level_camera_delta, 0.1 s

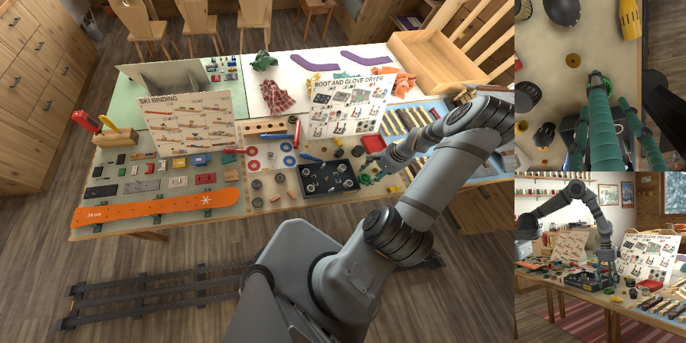R 541 781 353, 0 100 1, 64 1 -77, 74. Base. Camera 828, 0 90 44, 100 0 0

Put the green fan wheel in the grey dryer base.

R500521501500500500500 B500500500
